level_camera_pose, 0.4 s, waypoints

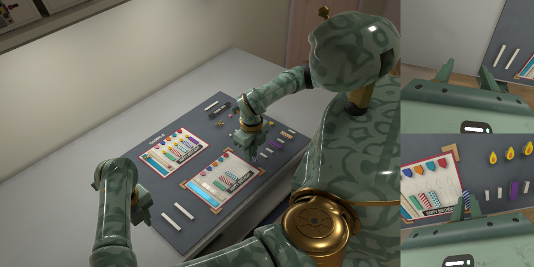R 93 849 813, 1 100 0, 72 0 69, 14. L -228 784 512, 0 100 0, 72 0 69, 60. Base. Camera 893, -6 67 74, 100 8 0
R523712453501600500572500569014 L443696378500600500572500569060 B500500500

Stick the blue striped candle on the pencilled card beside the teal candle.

R513715446500600500572500569013
